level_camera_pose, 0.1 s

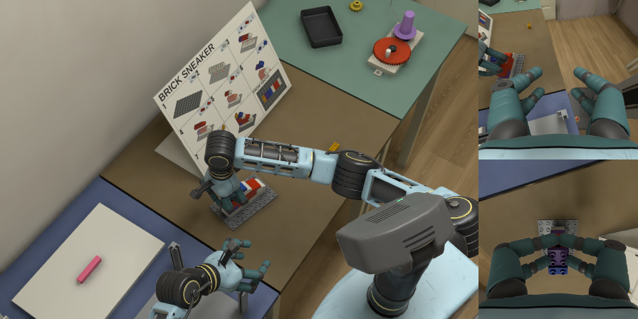R -66 1358 792, -1 100 0, -66 -1 75, 0, tips 19 -7 108, 19 7 108, -19 18 109, -19 -18 109. L 4 1237 569, 63 57 53, 65 -1 -76, 44, tips 19 30 131, 19 -30 131, -19 -31 131, -19 30 131. Base. Camera 1446, -2 83 56, 100 2 0
R484839448499600500434499575000t500500500i500500500m500500500r500500500 L501809392563557553565499424044t500500500i500500500m500500500r500500500 B500500500

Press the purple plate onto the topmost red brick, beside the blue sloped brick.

R483840448499600500434500575000t500501500i500499499m500497498r500503498 Lm500499500
